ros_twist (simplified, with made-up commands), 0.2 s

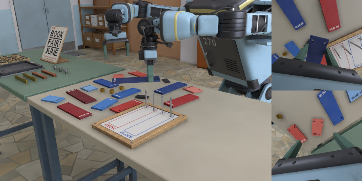R 540 -302 129, -1 -1 -100, 99 -16 -1, 110. L 558 101 108, 0 -1 -100, 42 91 -1, 55. Base. Camera 1081 1047 434, -41 -85 -33, -89 45 -5

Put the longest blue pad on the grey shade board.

right_twist: {linear: {x: 0.000, y: 0.000, z: 0.000}, angular: {x: 0.00, y: 0.00, z: 0.00}}
right_gripper: {position: 0.110}
left_twist: {linear: {x: 0.097, y: 0.205, z: 0.011}, angular: {x: -0.01, y: 0.00, z: 0.74}}
left_gripper: {position: 0.040}
cmd_vel: {linear: {x: 0.000, y: 0.000}, angular: {z: 0.00}}
